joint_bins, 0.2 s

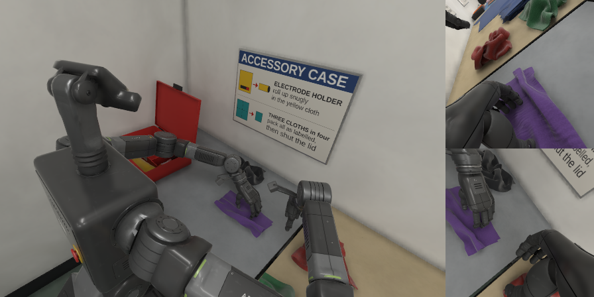R joints 61 76 -50 112 83 -71 12, 434 -341 963, -14 0 -99, 92 38 -13, 49, tips 15 15 125, 21 79 126, 4 79 125, -13 80 121, -27 82 109. L joints 75 3 -88 65 95 -51 -37, 476 -146 815, 0 -1 -100, 1 100 -1, 61, tips 15 -10 124, 21 -85 126, 4 -86 125, -13 -84 122, -28 -85 109. Torso joints 275. Base. Camera -92 -469 1559, 64 54 -55, 67 -74 5

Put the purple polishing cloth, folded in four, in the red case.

128 128 128 128 128 128 128 132 128 128 128 128 128 128 128 128 128 128 128 128 128 128 128 128 128 128 128 128 128 128 106 128 124 127 128 131 128 128 130 128 128 130 128 128 130 128 128 128 128 128
